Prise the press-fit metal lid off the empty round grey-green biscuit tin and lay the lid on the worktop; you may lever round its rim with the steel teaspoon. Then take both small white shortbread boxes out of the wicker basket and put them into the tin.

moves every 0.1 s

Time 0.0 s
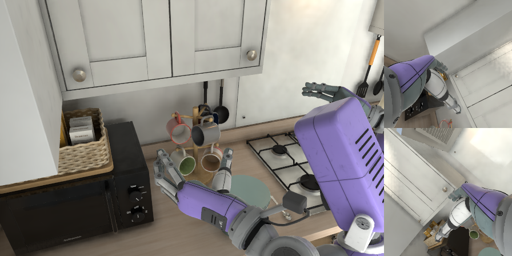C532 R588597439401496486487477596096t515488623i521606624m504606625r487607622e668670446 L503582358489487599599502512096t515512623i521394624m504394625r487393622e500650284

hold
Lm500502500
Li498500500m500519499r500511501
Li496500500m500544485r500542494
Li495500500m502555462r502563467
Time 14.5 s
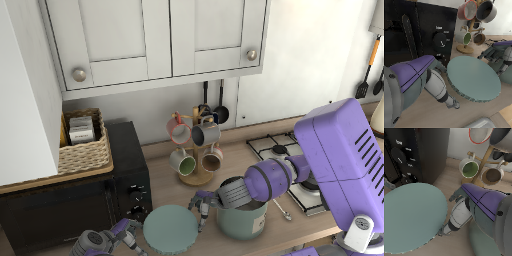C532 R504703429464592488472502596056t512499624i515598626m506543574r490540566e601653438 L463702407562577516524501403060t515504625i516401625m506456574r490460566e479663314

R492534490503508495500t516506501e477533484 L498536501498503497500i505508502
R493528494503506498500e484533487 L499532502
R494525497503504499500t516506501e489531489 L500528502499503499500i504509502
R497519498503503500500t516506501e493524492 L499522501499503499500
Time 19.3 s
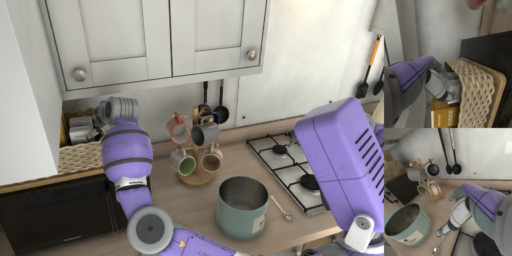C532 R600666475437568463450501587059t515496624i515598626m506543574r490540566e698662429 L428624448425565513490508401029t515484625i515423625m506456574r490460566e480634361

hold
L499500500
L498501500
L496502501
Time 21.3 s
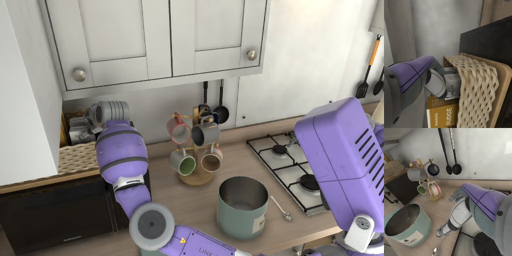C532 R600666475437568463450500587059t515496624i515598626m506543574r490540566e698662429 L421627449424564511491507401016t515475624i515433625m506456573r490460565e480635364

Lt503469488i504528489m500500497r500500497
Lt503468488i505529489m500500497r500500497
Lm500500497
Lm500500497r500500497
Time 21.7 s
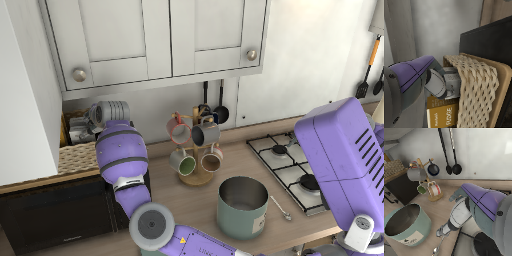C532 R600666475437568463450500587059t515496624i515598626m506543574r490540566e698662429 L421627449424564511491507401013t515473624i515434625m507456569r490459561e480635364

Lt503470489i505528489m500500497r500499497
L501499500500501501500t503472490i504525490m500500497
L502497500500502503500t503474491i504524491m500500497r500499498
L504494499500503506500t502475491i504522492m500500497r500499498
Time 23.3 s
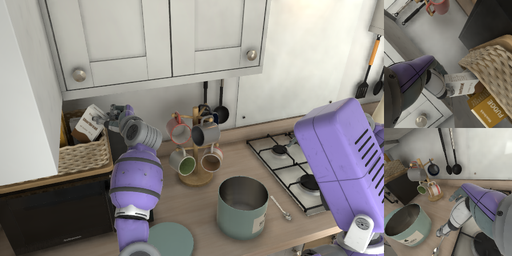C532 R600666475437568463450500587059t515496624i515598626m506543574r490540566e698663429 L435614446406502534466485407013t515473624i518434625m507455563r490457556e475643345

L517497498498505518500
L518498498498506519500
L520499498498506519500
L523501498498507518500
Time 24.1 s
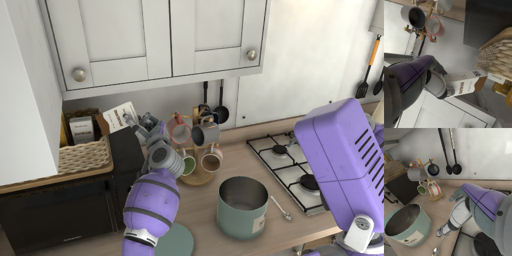C532 R600666475437568463450500587059t515496624i515598626m506543574r490540566e698663429 L460614446426461554461459417013t516472624i517434625m507455563r490457556e474650335

L552517502495510502500
L554520502494509496500e501495501
L553522502493508491500
L551522502493508487500
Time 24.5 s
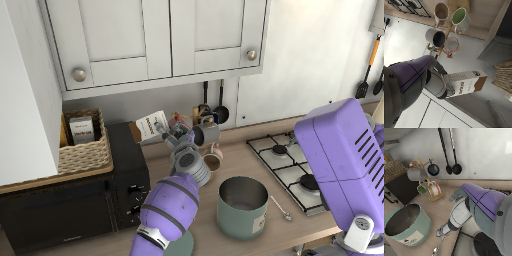C532 R600666475437568463450500587059t515496624i515598626m506543574r490540566e698663429 L482623447431471566448456427013t516472624i517434625m507455563r490457556e474649336

L547523503492507485500
L543522501492507483500
L538520499491506483500
L531518497490506485500
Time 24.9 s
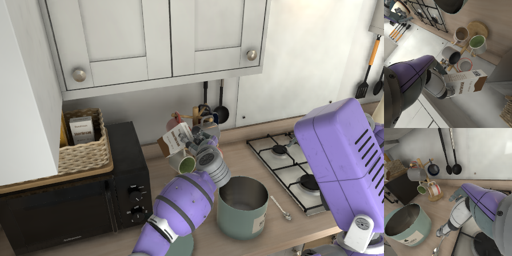C532 R600666475437568463450500587059t515496624i515598626m506543574r490540566e698663429 L500633447433496575432462437013t516472624i517434625m507455563r490457556e475646341

L526517495489506486500
L523519494488507486500t503474491i503524491
L522521494488507486500
L524524496488507486500
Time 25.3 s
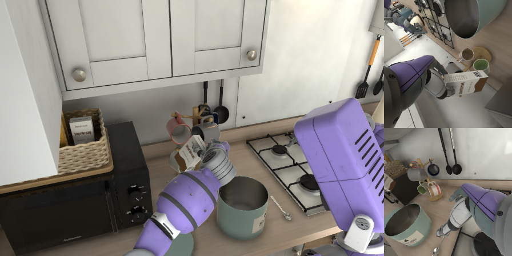C532 R600666475437568463450500587059t515496624i515598626m506543574r490540566e698663429 L510642445442521579420467450013t516472624i518434625m507455563r490457556e475645342

L529527500488507486500e501495508
L533527502489507486500t503473490i501526490
R501500500 L533522503490507486500
L528517503491506488500
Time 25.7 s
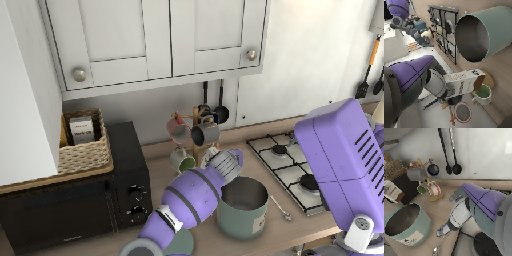C532 R600666475437568463450500587059t515496624i515598626m506543574r490540566e698663429 L524653446457543579410478463013t517473624i515434625m507455563r490457556e475643347

L520510502494504492500i504524491
L512506501497503495500t502474491i504523492
L505502500t501475491
hold
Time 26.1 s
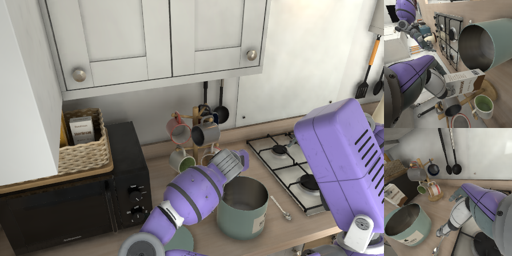C532 R600666475437568463450500587059t515496624i515598626m506543574r490540566e698663429 L528655446462549578407482467013t517473624i515434625m507455563r490457556e475643350

L500500500500500500500t501476492i504522492
Lt501477492
L502501501500501500500i504521493
L505502502501503500500
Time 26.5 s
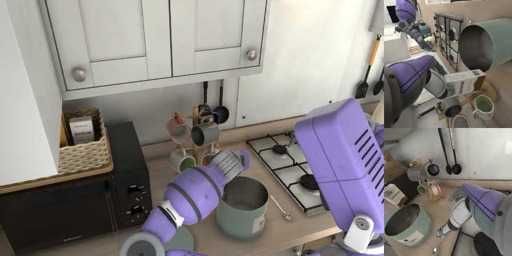C532 R600666475437568463450500587059t515496624i515598626m506543574r490540566e698663429 L529656446463549579407482468013t517473624i516434625m507455563r490457556e475643350

L512504503501505499500i503522492
L519506504499507496500t501475491i503524491
L525507503497508493500
L528509503494508490500
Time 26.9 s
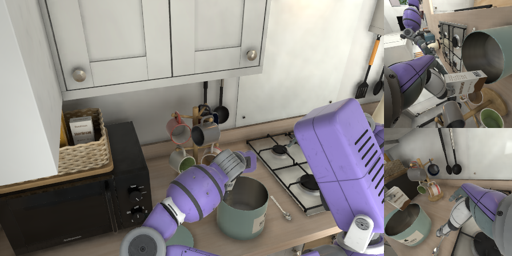C532 R600666475437568463450500587059t515496624i515598626m506543574r490540566e698663429 L538658448474553581403488477013t516472624i517434625m507455563r490457556e476643353

L528514502492508488500e503498514
L525521502492507489500t502473490i502526490
L519528501493506491500
L514536500495504493500
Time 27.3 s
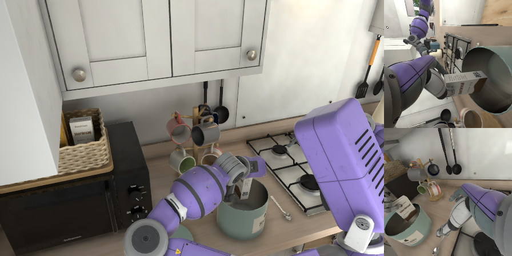C532 R600666475437568463450500587059t515496624i515598626m506543574r490540566e698663429 L548668448490564576401500487013t516472624i517434625m507455563r490457556e477644359

L508538500497503495500
L505539500
L502536500499501499500t503474491i503525491
L502532500
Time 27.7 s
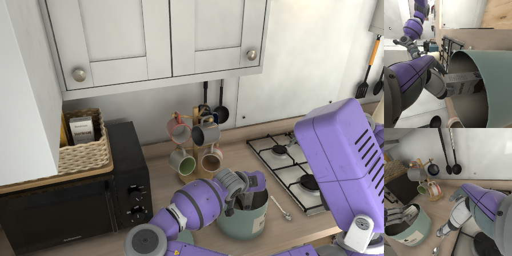C532 R600666475437568463450500587059t515496624i515598626m506543574r490540566e698663429 L550684448494566575401503489013t516472624i519434625m507455563r490457556e476651360

L501527500e500508502
L500521500i500526490
L500516499t504472490i499527489
L500512499
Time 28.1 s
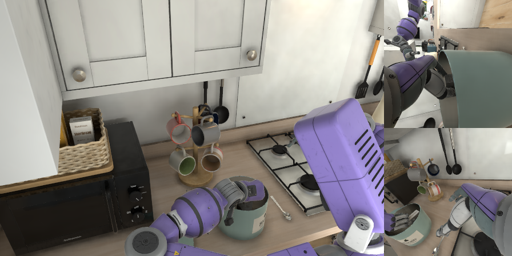C532 R600666475437568463450500587059t515496624i515598626m506543574r490540566e698663429 L550692448494566575401503489013t516473624i515434625m507455563r490457556e476654360

L500506500
Lt503475491i505523491
Lt502476492i504522492
Lt502477493i504521493
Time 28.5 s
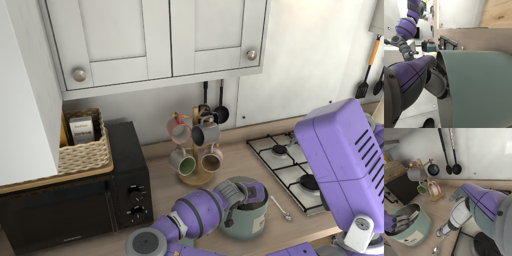C532 R600666475437568463450500587059t515496624i515598626m506543574r490540566e698663429 L550693448494566575401503489013t517473624i516434625m507455563r490457556e476655361

Lt502476492i502522492
Lt500488497i501511497
Lt500499500i501500500
Lt500501500i501499500
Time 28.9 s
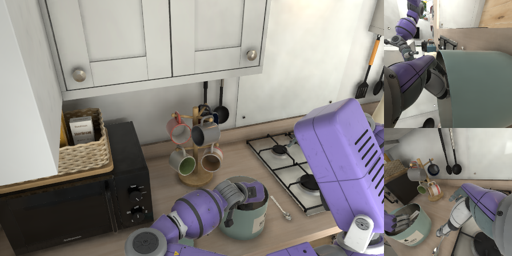C532 R600666475437568463450500587059t515496624i515598626m506543574r490540566e698663429 L550693448494566575401503489016t517474625i516433625m507455563r490457556e476655361

Lt500501500i501499500
Lt500501500i500499500
Lt500502500i500498500
Lt500510499i500490500m500501504r500502504
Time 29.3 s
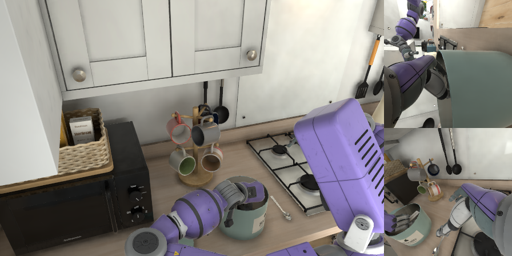C532 R600666475437568463450500587059t515496624i515598626m506543574r490540566e698663429 L550693448494566575401503489019t517477625i516431625m507455563r490457556e476655361

Lt499509499i499490500m500501506r500501505
Lt499506500i499494500m500500506r500501506
Lm500500506r500501506
L499499500m500500505
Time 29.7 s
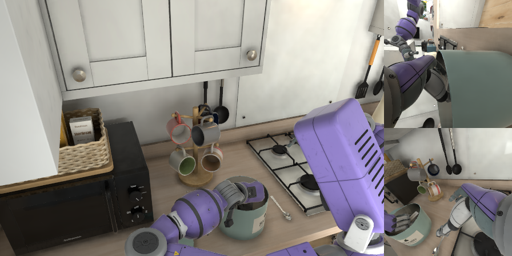C532 R600666475437568463450500587059t515496624i515598626m506543574r490540566e698663429 L550693448494566575401503489030t516484624i515423625m507456571r490459563e476655361

L497497501501499500500t499499500m500501504r500501503
L494492502501498500500
L492487502501497500500r500500501
L490484503502496501500m500500501r500500501
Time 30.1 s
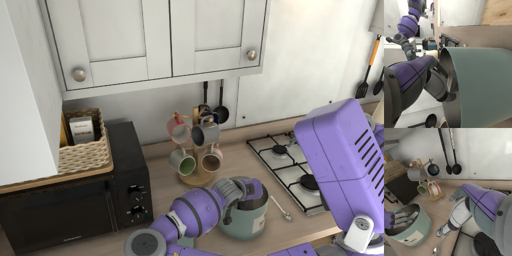C532 R600666475437568463450500587059t515496624i515598626m506543574r490540566e698663429 L547689449491565575401503486029t515484624i515423625m507457574r490460565e475654359

L488482503502495501500
L486480503503494502500
L482477503503493502500
L477473504504492503500
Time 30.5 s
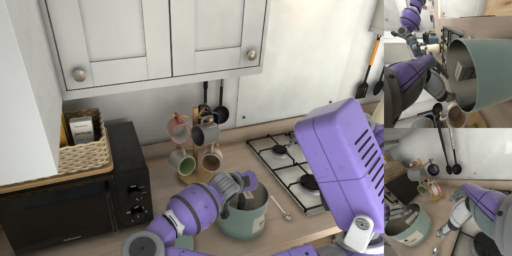C532 R600666475437568463450500587059t515496624i515598626m506543574r490540566e698663429 L540680450483562577403502477029t515484624i515423625m507456574r490460566e475652356

L471470504505491503500
L466467503506490504500
L462465502507489505500e499491480
L457464502508488506500e500493482
